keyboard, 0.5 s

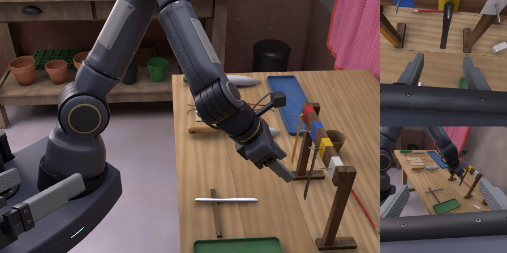R -176 346 354, 54 21 82, 82 -35 -45, 110. L 202 598 666, 66 75 4, 5 1 -100, 60. Camera 773, 0 60 80, 100 0 0

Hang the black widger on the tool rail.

R> a1 L> a29 r61 s3 l6 z49
